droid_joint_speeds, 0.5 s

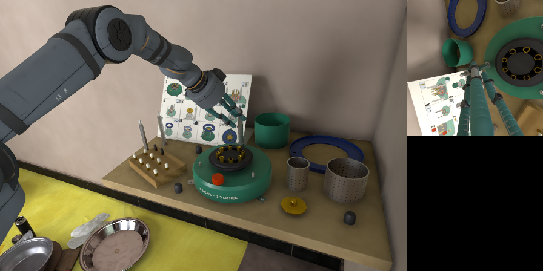R joints -41 41 61 60 -51 34 83, 828 8 178, 56 -33 -76, -76 -57 -31, 33. Torso joints 810. Base. Camera 118 -268 523, 77 44 -46, 45 -89 -11

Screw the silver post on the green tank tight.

[1.20, -1.22, -0.37, 0.75, 1.35, -0.69, -1.55, 0.74, 0.000, 0.000, 0.000, 0.000]
